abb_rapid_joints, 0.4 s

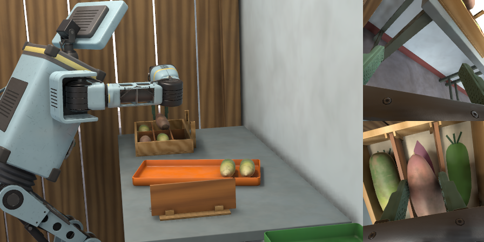R joints 118 19 -82 95 -96 81 10, 533 6 95, 12 26 -96, 91 -42 0, 43. L joints -39 0 34 143 -68 56 -59, 200 265 -7, 77 -58 -27, -36 -75 56, 110. Torso joints 342. Base. Camera -596 -2115 585, 49 84 -21, 86 -51 -5
T_ROB_R: MoveAbsJ [118.2,19.5,-82.1,94.7,-95.7,80.6,9.8], vmax, fine, tool0;
T_ROB_R: g_MoveTo 43.0;
T_ROB_L: MoveAbsJ [-39.3,-0.2,33.8,142.8,-68.3,55.5,-58.9], vmax, fine, tool0;
T_ROB_L: g_MoveTo 110.0;
Set_torso [341.9];
Set_base [0.0,0.0,0.0];

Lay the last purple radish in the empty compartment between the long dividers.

T_ROB_R: MoveAbsJ [116.1,19.2,-83.1,94.0,-97.0,78.8,8.2], vmax, fine, tool0;
T_ROB_R: g_MoveTo 32.9;
T_ROB_L: MoveAbsJ [-39.3,-0.2,33.7,142.9,-68.4,55.5,-58.9], vmax, fine, tool0;
Set_base [-0.1,-0.2,0.0];
